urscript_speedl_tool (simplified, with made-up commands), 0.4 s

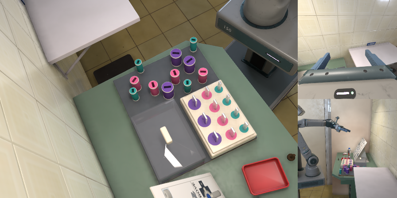R -12 394 521, -94 32 -15, -20 -12 97, 110. Camera 874, -12 91 41, 99 13 0

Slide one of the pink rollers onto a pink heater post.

speedl(in_tool([-0.026, -0.010, 0.012, 0.05, -0.06, -0.02]), a=5)
rq_move(117)
